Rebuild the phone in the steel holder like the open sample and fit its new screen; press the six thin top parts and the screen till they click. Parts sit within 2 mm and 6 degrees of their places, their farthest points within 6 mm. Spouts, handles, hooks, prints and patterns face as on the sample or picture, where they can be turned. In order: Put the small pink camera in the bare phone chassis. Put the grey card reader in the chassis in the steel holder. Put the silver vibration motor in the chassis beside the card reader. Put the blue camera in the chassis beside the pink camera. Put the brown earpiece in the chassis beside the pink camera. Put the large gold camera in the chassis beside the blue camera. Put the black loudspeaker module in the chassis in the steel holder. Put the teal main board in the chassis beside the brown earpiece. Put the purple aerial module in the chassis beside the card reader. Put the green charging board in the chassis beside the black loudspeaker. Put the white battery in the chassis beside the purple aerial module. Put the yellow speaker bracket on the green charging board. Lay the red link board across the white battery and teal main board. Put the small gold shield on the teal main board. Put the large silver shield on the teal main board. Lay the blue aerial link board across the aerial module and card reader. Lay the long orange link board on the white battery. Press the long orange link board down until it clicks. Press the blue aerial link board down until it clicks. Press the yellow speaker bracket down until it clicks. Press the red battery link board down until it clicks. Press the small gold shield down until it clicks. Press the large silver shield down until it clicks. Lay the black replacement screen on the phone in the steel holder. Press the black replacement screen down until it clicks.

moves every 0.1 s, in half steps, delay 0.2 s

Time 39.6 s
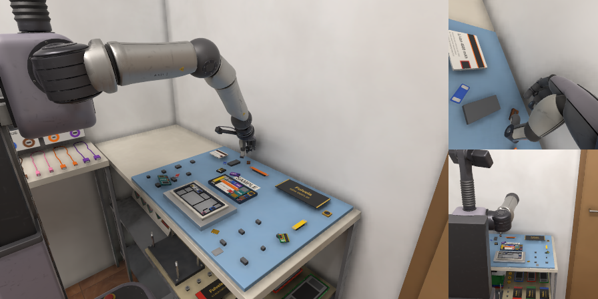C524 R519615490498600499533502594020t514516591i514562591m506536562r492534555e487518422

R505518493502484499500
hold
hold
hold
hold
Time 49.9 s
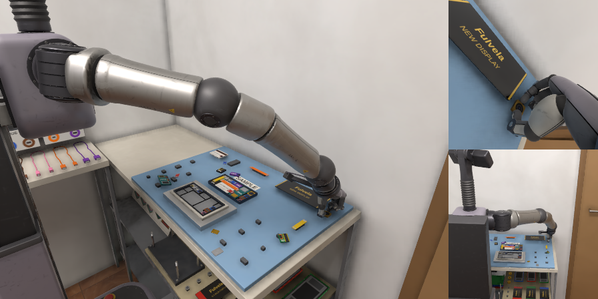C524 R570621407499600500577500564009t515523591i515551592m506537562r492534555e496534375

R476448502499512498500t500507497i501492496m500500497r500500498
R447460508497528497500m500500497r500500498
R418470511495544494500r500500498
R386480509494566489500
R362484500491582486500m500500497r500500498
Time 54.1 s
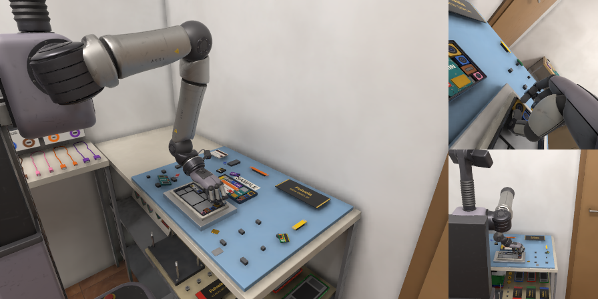C524 R495616412522596482564472429009t515523591i515552592m506538552r492536547e482509427

Ri499504500m500499502r500499501
R497496500
R497492500t500501500m500499504r500499503
R497486500m500500505r500499505
R498482501m500499506
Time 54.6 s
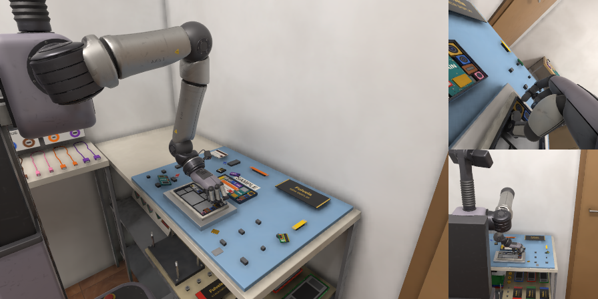C524 R495616412522596482564472429013t515521591i514556592m506537554r492535548e482509427

R500484500t500501499m500500505r500499505
R500488500m500500504
hold
Rr500500501
hold
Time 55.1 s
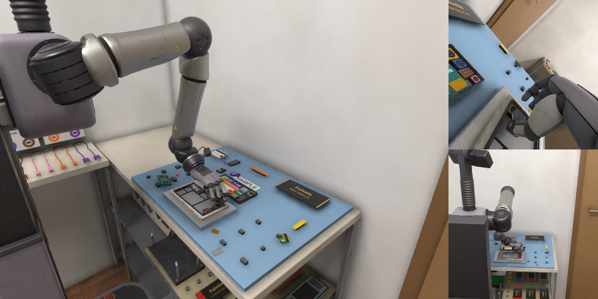C524 R495613412522596482564472429011t515522591i514556592m506537561r492533554e482507426

hold
R498492510501500502500t499491501i499508499
R498484523503498503500
R498482554505498506500t499493500
R499486587506496511500
R502490621509494514500i500501500
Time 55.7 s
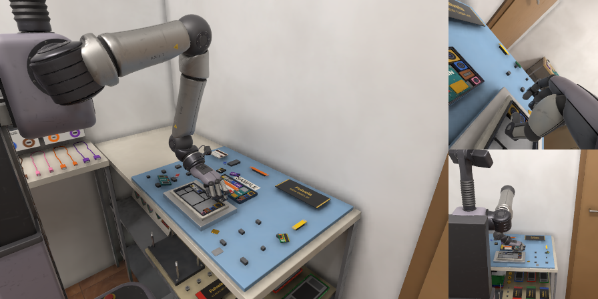C524 R495612413521596483565473429020t514517591i514562591m506537562r492533555e482505426

R501494645510492515500
R501496658511492517500
R500500663514492517500
R502504662514492517500
R500514656514492517500
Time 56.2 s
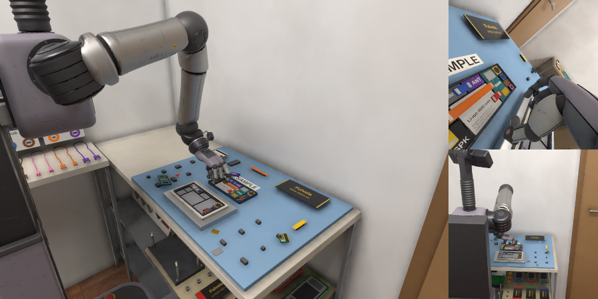C524 R495611437513599489569483430023t514514591i513564591m506537562r492533555e479504428

R500528638513492515500
R500538612510494512500
R499540574508496509500
R499534543
R498522517
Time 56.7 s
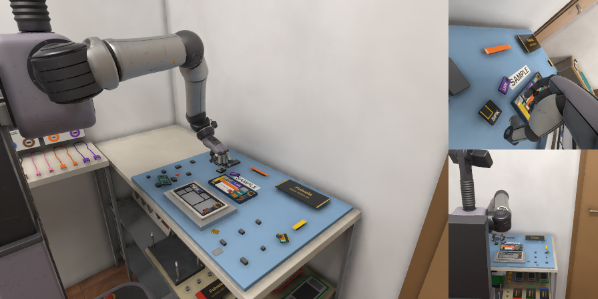C524 R496614468502600498574497433023t514514591i513564591m506537562r492533555e476515435

hold
hold
hold
hold
R497508500t500505500i500495500
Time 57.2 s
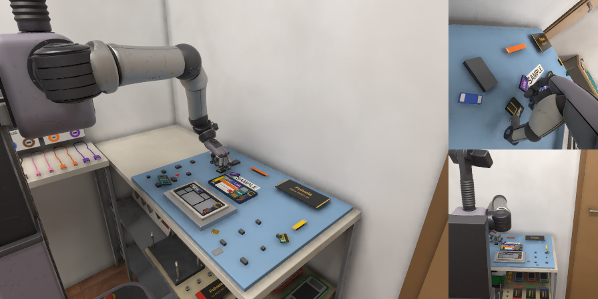C524 R496619473500600500575500433023t514514591i513564591m506537562r492533555e474522436

R500516500
R500516500
R500510500i500495500
Ri500495500
R497502500t500502500
Rt501503500i501495500
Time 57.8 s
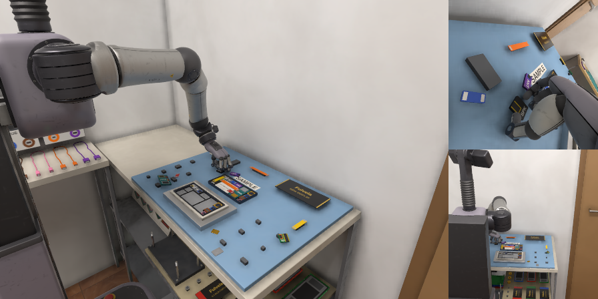C524 R496621473500600500575500433016t514519591i514559591m506537562r492533555e474524437

Rt501504500i501495500
Rt500499500i500499500
R497496500t500502499i500498499m500500499
R497478500t500503498i500497498m500500497r500501498
R499458498t500505498i500496498r500500498
R494446492503502500500t500505498i501495498m500500497r500500497
